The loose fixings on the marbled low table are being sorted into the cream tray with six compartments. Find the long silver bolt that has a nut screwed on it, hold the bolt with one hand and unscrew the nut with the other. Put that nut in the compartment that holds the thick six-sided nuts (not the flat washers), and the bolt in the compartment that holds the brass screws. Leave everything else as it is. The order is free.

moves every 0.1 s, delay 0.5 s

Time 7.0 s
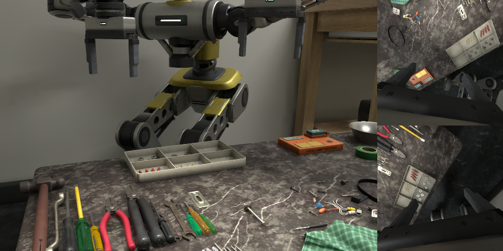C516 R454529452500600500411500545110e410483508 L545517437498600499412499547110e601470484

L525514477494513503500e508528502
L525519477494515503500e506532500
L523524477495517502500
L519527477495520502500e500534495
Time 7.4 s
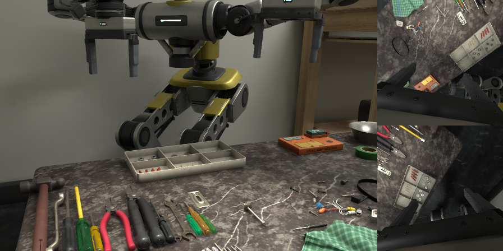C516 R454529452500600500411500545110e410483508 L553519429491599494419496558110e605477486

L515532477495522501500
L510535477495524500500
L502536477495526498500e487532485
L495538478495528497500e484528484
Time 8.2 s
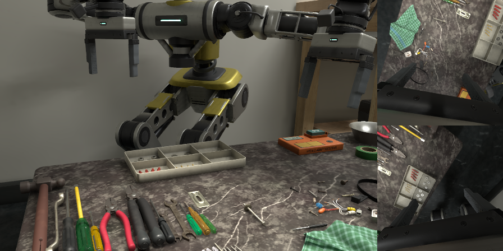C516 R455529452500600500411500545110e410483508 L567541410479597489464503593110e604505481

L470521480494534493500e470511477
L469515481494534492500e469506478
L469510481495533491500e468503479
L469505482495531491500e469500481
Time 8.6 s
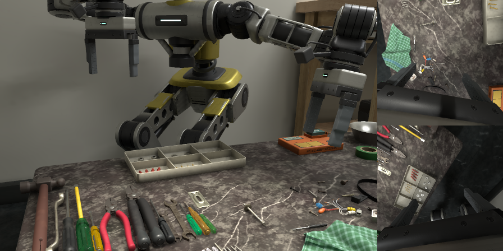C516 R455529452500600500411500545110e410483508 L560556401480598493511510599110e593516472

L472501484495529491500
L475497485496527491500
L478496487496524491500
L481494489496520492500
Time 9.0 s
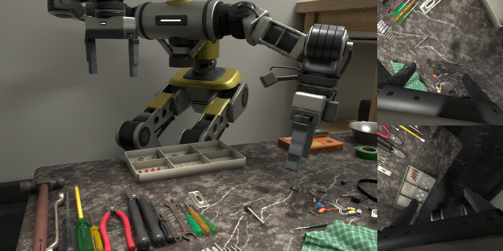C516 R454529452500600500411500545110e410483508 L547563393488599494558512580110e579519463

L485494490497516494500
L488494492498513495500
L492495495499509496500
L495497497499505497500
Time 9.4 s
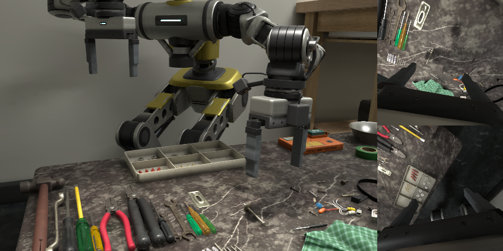C516 R454529452500600500411500545110e410483508 L536563386498600491586507550110e567517456

L498499498499502499500
hold
hold
hold
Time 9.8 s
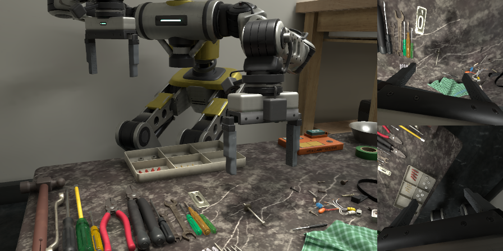C516 R454529452500600500411500545110e410483508 L530560383503599487595501531110e561515454

R502501499499507499460 L500503499500500500460
R505502497498517497460 L500507498500500500460
R509504495497530495460 L500514496500500500460
R513506493497542492460 L499519494500500500464
R515507491497550490462 L499522494
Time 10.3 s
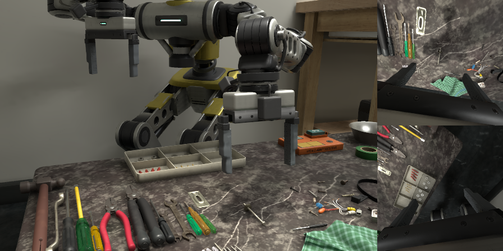C516 R455529452500600500411500545110e410483508 L530560383504599487596500530110e561515453

R516507490498555488500 L499520494
R517507490499556486500 L499515495
R517507490500556484500 L500510496
R517506491502555482500 L500505498500500500500
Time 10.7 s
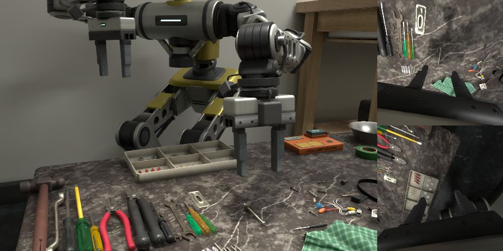C516 R457530450505600496430506571053e409485508 L530564381504599487596500530038e558516453

R516507491504555481500
R516507490506554479500
R516507490508553478500
R516506490509552476500
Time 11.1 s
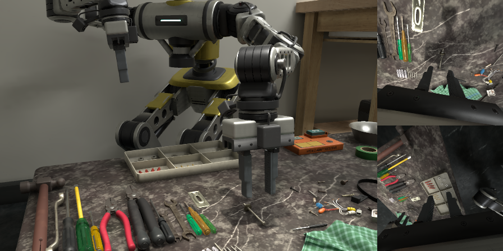C516 R464533446516598485504515599030e408488508 L529572379504599487596500530034e554518453

R517506491510551475500
R516506491512550474500
R517506491514549472500
R517506491515548471500
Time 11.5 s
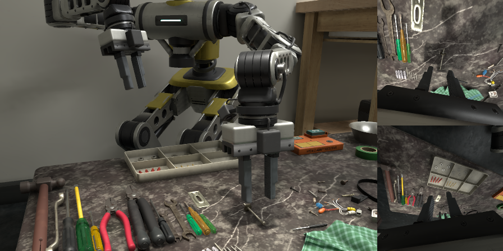C516 R471536441527593474576496565030e407492508 L529573379504599487596500530034e554518453

R516506491516547470500
R516506491517546468500
R516506490518544467500
R515505491519540468500
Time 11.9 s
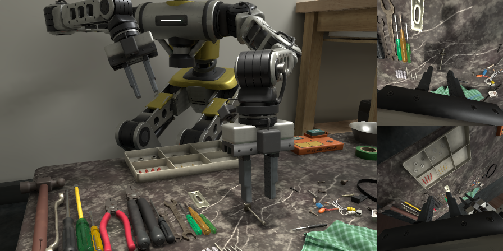C516 R478539437537585464591458495030e407498508 L529573379504599487595500530034e554518453

R513505492518535470500e504518502
R510504494513526477500
R507503497508516485500
R503500499504508492500
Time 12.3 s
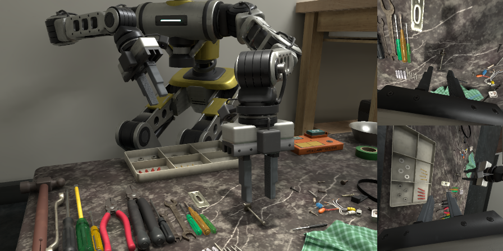C516 R485541433546576454539436434030e408507509 L529573379504599487595500530034e554518453

hold
hold
hold
L500504500500499500490
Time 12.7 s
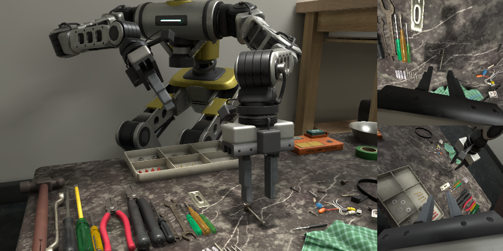C516 R490543430551567447481449416030e410513509 L529573379504599487595500530034e554518453

L501509499500497500500
L501515499500495500500
L501518499500495500500
L501517499500496500500
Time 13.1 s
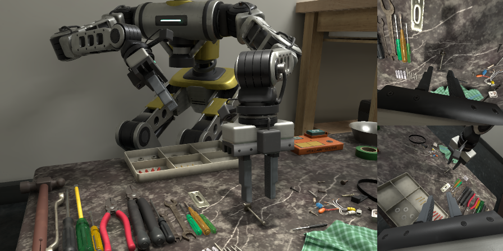C516 R490543430552566446475452416030e410514509 L529573379504599487595500530034e554518453

L501513499
L500508499
L501504499
L500501499
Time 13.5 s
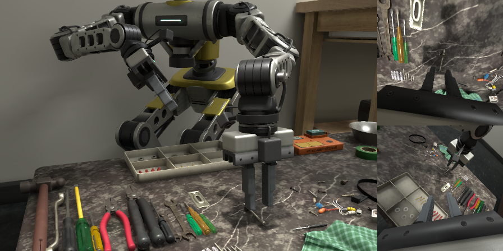C516 R490543430552566446475452416030e410514509 L530578378505599487594500535024e552519453

hold
L500500500
hold
L500500500500500500476
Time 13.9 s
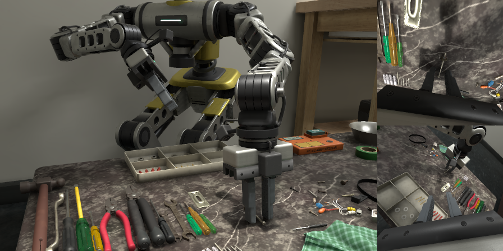C516 R490543430552566446475452416030e410514509 L530582378505599487593500537024e550520453

L500500500
hold
hold
hold
hold
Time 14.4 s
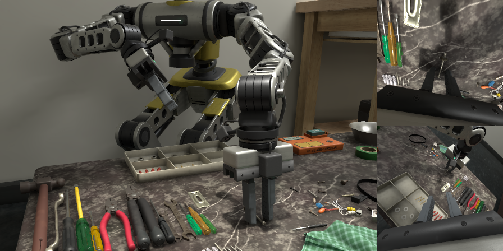C516 R490543430552566446475452416030e410514509 L530582378505599487593500537019e549520453

L499496501
L499491502
L498484505500499500500
L495479508500498502500
L490478514501495507500
R501501499500500500497 L486480521503491512500e526502507
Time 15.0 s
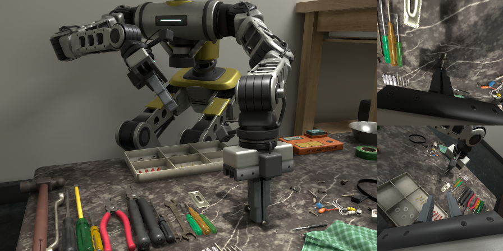C516 R490543430552566446475452416030e410514509 L530582378505599487593500537002e550520453

R503503497501501499497 L480486529505486519500
R505506495502502498500 L475491536507482525500
R510512491504505496500 L473494540509480528500
R514518487506507495500 L472494541511480529500
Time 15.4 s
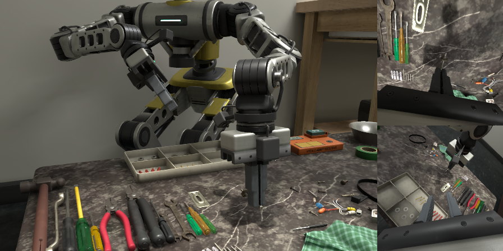C516 R490543430552566446475452416030e410514509 L528574382501599487591504540002e557520454

R517521485507508494500 L473495538513481528500
R516519485506508494500 L476495533513484525500
R512515488505506495500 L483496524510489518500
R507509492503504497500 L490497516507493511500
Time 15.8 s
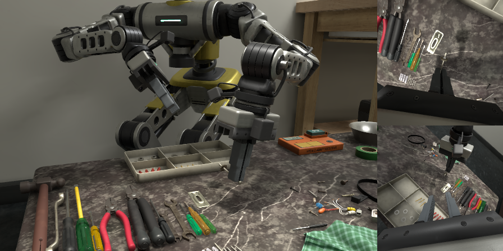C516 R493546428552566446470455416027e413515508 L518569396472596493574526562002e571526461

R503504497 L495498507504496506500
L498500502
hold
hold
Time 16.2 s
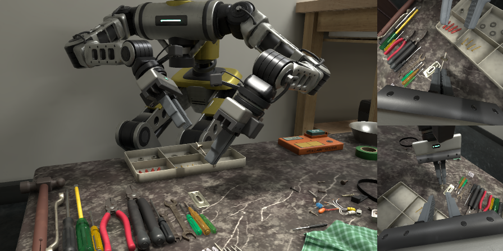C516 R499554421552567447458466416027e423519505 L509567410442582498546535581002e580532470

R500500500
hold
R500501499500500499496
R502503497503503497500
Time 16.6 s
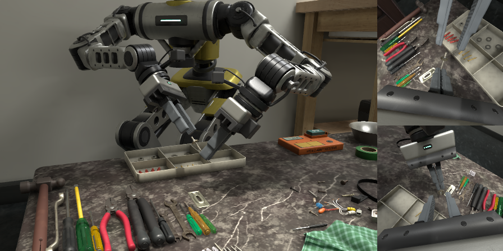C516 R500555421552567447456467416027e425520505 L508566412438579499542534584002e581533472

R504505495506507494500
R507508493510512489500
R508512491512516487500
R508510492511514488500
R505507494508510492500
R502504497504505496500
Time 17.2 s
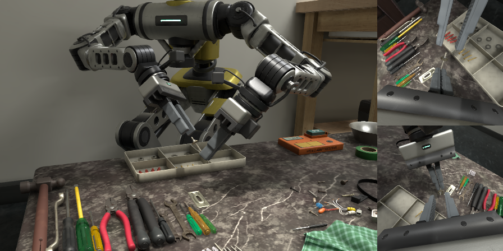C516 R500556420553567447453471417023e427521505 L508566412438579499542534584002e581533472

hold
hold
R499500500486484513477
R499500500473467526500
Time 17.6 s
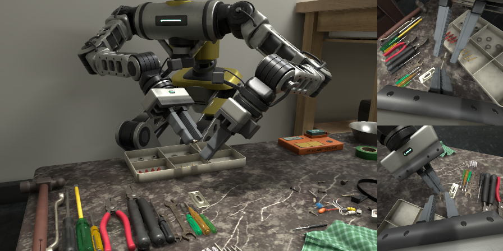C516 R503560416554566447434493425023e433523505 L508566412438579499542534584002e581533472

R500499500468461531500
R500499500467461531500
R500500500467460532500
R500500500467460532500
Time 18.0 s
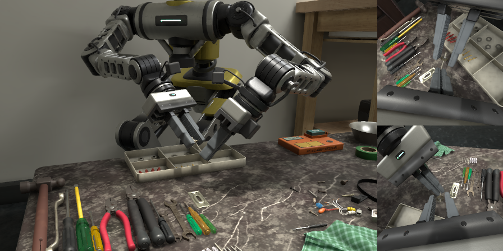C516 R504561416554566447434494425023e433523505 L508566412438579499542534584002e581533472

R500500500467460532500
R500499500467460531500
R500500500467460531500
R500500500466460532500
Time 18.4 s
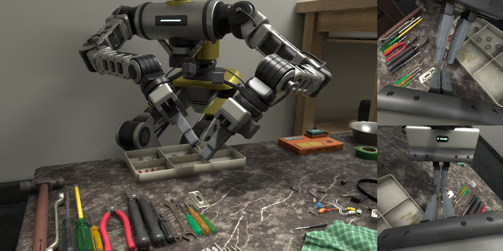C516 R504561416554565447497438421013e432520504 L508566412438579499542534584002e581533472

R500500500466460532500
R500499500467460531500
R499500500467460531500
R500500500467460531500
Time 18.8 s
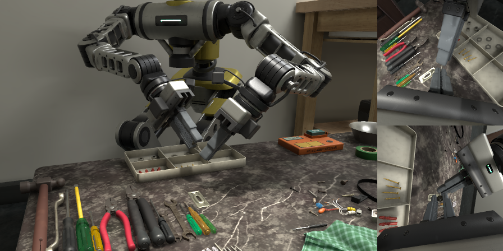C516 R504561416554566447564428475013e432517503 L508566412438579499542534584002e581533472

R500500500467460532500
R500500501467460532500
R499499501467460531500
R499500500467460531500
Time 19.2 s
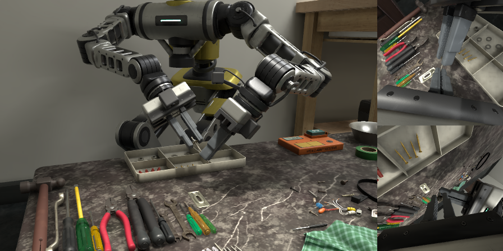C516 R504561416554566447583471548013e431515502 L508566412438579499542534584002e581533472

R500500500467460532500
R500500500467460532500
R500499500467460531500
R500500500467460531500
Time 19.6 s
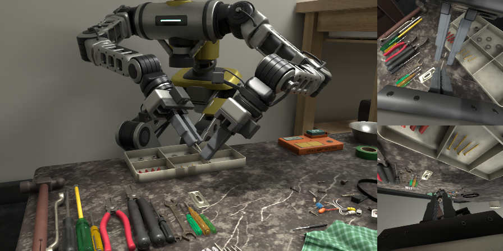C516 R504561416554566447539536585013e431513502 L508566412438579499542534584002e581533472

R499500500467460532500
R499500501467460532500
R500499500467460532500
R500499500469463529500
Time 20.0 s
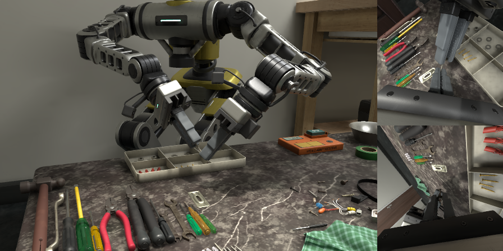C516 R504561416554566447466574558013e431512502 L508566412438579499542534584002e581533472

R500500500480477518500
R500500500493491507500
hold
R499499500500500500500
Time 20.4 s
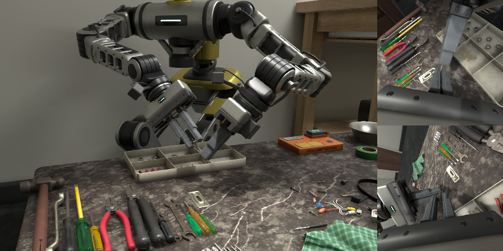C516 R504561416554566447419557488013e431512501 L507566412438579499542534584002e581533472

hold
hold
R500500500513516487510
R500500500527532474500
